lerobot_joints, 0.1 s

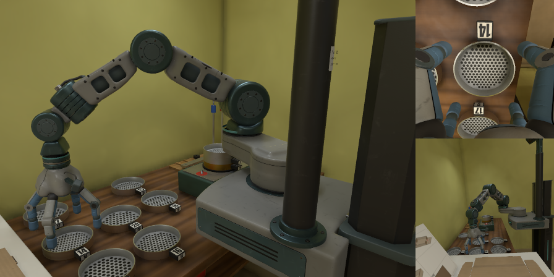R joints 22 -76 54 77 0 48 9, 487 324 70, 0 0 -100, 70 72 0, 139, tips 0 -79 157, 79 0 158, 0 79 158, -79 0 158. Torso joints 579. Base. Camera -235 576 478, 65 -72 -26, -74 -67 0
{"j1.pos": 21.6, "j2.pos": -76.4, "j3.pos": 54.2, "j4.pos": 77.5, "j5.pos": 0.1, "j6.pos": 48.3, "j7.pos": 9.0, "grip.pos": 86, "thumb_x.pos": 0.0, "thumb_y.pos": -78.6, "thumb_z.pos": 157.4, "index_x.pos": 78.6, "index_y.pos": 0.0, "index_z.pos": 157.6, "middle_x.pos": 0.0, "middle_y.pos": 78.9, "middle_z.pos": 157.7, "ring_x.pos": -78.6, "ring_y.pos": 0.0, "ring_z.pos": 157.8, "t1.pos": 579.1, "forward.pos": 0.0, "left.pos": 0.0, "turn_left.pos": 0.0}

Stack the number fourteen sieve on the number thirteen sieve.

{"j1.pos": 21.1, "j2.pos": -75.7, "j3.pos": 57.2, "j4.pos": 77.3, "j5.pos": 0.1, "j6.pos": 45.5, "j7.pos": 8.9, "grip.pos": 86, "thumb_x.pos": 0.0, "thumb_y.pos": -79.2, "thumb_z.pos": 157.3, "index_x.pos": 79.1, "index_y.pos": 0.0, "index_z.pos": 157.4, "middle_x.pos": 0.0, "middle_y.pos": 79.0, "middle_z.pos": 157.7, "ring_x.pos": -78.4, "ring_y.pos": 0.0, "ring_z.pos": 157.8, "t1.pos": 579.1, "forward.pos": 0.1, "left.pos": 0.0, "turn_left.pos": 0.0}
